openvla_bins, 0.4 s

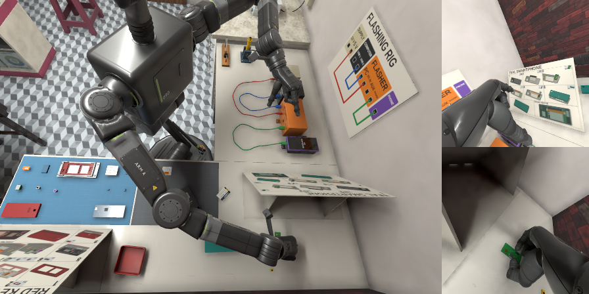R 223 370 769, -10 42 90, 100 3 9, 9, tips 17 29 107, 18 62 108, 6 43 74, -10 40 66, -22 39 60. L 223 -139 707, 1 83 55, -67 -41 62, 72, tips 15 12 123, 16 -105 124, 6 -43 75, -10 -40 66, -21 -39 60. Base. Camera 825, 9 -42 -90

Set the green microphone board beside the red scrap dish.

128 128 128 128 128 128 0 129 131 128 129 126 127 128 128 124 128 128 124 129 128 124 128 128 128 128 128 128 190 128 128 128 128 128 128 128 128 128 128 128 128 128 128 128 128 128 128
